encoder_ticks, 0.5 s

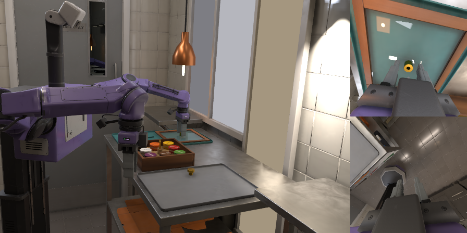R joints 152 66 39 108 -32 -111 64, 454 -353 197, 0 0 -100, 6 -100 0, 32. L joints 122 67 28 53 -35 -87 32, 476 664 34, -1 0 -100, 51 -86 0, 48. Torso joints 766. Base. Camera 695 -1203 561, -13 97 -22, 99 15 4
3772,2803,2491,3277,1684,784,2777,32,3433,2807,2372,2656,1652,1056,2411,48,766,0,0,2048

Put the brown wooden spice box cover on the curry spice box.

3772,2803,2490,3277,1684,784,2777,32,3428,2809,2368,2663,1643,1076,2407,14,766,0,0,2048
